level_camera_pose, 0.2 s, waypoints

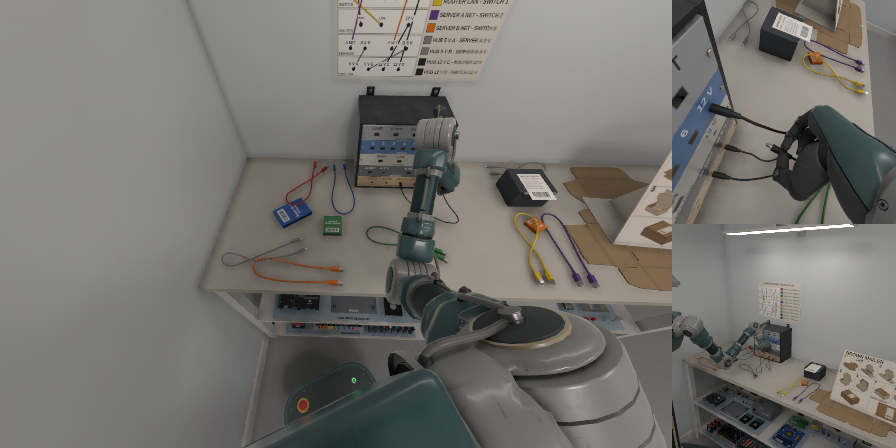R 279 510 502, -19 93 31, 96 24 -16, 0, tips 18 36 107, 19 55 108, 7 45 63, -10 44 56, -22 42 51. Base. Camera 632, 0 82 57, 100 0 0
R570628376481593531596524484000t500500500i500500500m500500500r500500500l500500500 B500500500

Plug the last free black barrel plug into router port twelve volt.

R568627375480593532596525487000t501510495i502490494
